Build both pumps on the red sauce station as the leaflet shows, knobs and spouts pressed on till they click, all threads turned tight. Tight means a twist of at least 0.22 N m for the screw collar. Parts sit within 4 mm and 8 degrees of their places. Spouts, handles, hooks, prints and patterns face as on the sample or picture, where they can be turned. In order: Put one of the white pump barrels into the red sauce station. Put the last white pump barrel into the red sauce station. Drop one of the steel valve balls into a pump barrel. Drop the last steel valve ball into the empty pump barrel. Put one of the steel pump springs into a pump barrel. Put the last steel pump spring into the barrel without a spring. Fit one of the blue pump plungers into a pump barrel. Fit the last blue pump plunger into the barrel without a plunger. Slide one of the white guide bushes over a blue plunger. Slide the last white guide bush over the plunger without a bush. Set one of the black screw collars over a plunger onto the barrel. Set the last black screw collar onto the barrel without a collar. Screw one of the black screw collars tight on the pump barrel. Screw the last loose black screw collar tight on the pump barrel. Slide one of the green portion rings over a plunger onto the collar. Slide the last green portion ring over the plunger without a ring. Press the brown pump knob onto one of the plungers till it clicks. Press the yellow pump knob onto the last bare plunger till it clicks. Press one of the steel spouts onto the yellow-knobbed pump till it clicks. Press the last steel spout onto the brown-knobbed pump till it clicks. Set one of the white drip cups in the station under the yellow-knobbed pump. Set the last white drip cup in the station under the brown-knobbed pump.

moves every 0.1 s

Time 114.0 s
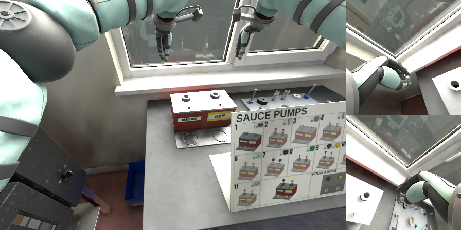C542 R558540373499600500517500599006t513529605i520545605m505549606e577518282 L490540372500600500541500409005t512471605i521451605m505455605e452510292 E506530

L508505498500502500500
L518514499500505500500
L526522500500508500500
L530529500500510500500
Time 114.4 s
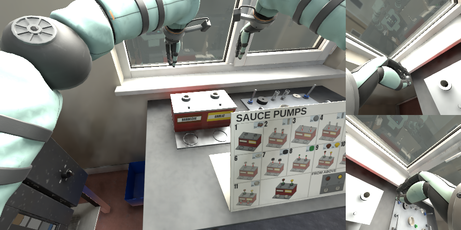C542 R558540373499600500517500599006t513529605i520545605m505549606e577519282 L499548372500600500533500406005t512471605i521451605m505455605e456513293 E506530

L529535500501510500500
L525539499501510499500
L519541499500510499500
L512541499500509500500
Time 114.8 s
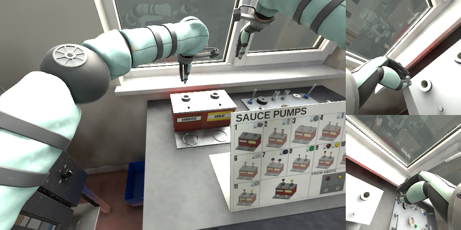C542 R558540373499600500517500599006t513529605i520545605m505549606e577518282 L509566373500600500518500402005t512471605i521451605m505455605e459522296 E506530

L506534498500508500500e499515505
R499499498 L502524498500506499500
L499511498
L498502498
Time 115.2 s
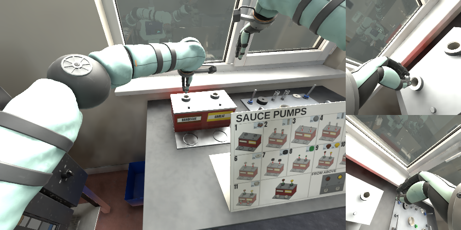C542 R558541373499600500517500599006t513529605i520545605m505549606e577519282 L511576373501600500511500401005t512471605i521451605m505455605e458526298 E506530

hold
hold
hold
hold
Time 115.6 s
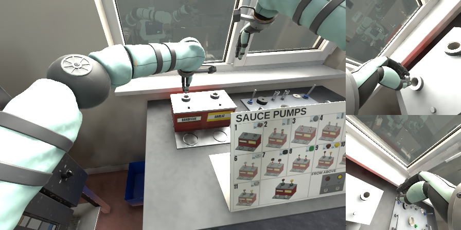C542 R558541373499600500517500599006t513529605i520545605m505549606e577519282 L511576373501600500511500401005t512471605i521451605m505455605e457526298 E506530

hold
L499498499
hold
hold
